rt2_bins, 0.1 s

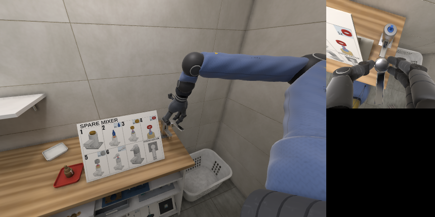R 614 -381 212, 32 2 -95, 7 -100 0, 32, tips 0 -27 176, 15 27 177, -15 29 178. Base. Camera 133 -52 615, 77 -43 -48, -49 -87 0

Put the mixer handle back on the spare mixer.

0 142 125 138 129 128 121 225 128 128 128 128 128 128 128 128 128 128 128 128
